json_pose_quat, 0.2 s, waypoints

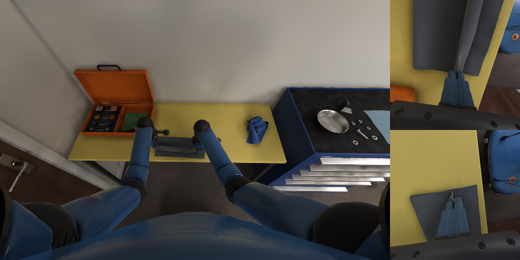R 514 -32 38, 0 0 -100, -100 5 0, 2. L 533 235 38, 0 0 -100, -100 5 0, 3. Base. Head 0 57. Camera 100 0 887, 54 0 -84, 0 -100 0
{"right": {"position": [0.514, -0.032, 0.038], "rotation": [0.000, -0.688, 0.726, -0.001], "gripper": 0.002}, "left": {"position": [0.533, 0.235, 0.038], "rotation": [0.000, -0.688, 0.726, -0.001], "gripper": 0.003}, "base": [0.000, 0.000, 0.000], "head": [0.000, 1.001]}

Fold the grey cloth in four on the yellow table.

{"right": {"position": [0.520, -0.032, 0.025], "rotation": [0.002, -0.688, 0.726, -0.003], "gripper": 0.000}, "left": {"position": [0.538, 0.235, 0.026], "gripper": 0.006}}
